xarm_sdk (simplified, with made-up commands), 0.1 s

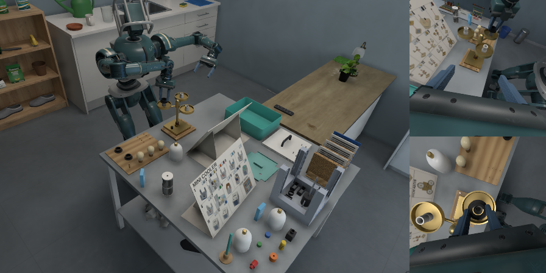R 396 -74 250, 11 -23 -97, -87 -50 2, 34. L 394 263 309, 14 -81 -57, -99 -17 0, 99. Base. Camera 1527 -1063 1193, -48 61 -63, 74 67 8
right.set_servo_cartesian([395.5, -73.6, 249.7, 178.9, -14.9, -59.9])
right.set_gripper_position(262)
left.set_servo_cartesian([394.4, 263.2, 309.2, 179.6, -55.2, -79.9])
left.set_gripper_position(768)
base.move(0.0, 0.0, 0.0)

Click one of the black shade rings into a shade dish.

right.set_servo_cartesian([395.5, -73.6, 245.7, 178.9, -14.9, -59.9])
right.set_gripper_position(0)
base.move(0.0, 0.1, 0.0)
